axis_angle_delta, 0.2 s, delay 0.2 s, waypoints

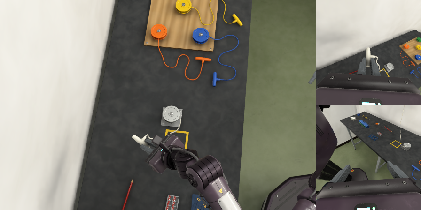R 321 -55 317, -12 77 -63, 99 17 2, 110. L 512 553 417, 75 17 -64, 22 -98 0, 12. Camera 53 776 1854, 35 -21 -91, -61 -79 -5

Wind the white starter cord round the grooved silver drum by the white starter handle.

right position: 0.0 0.0 0.0; rotation: 0.70 -0.71 -0.07 0.1
left position: 2.5 5.1 -2.8; rotation: 0.14 -0.26 0.95 4.8; gripper: 0.0
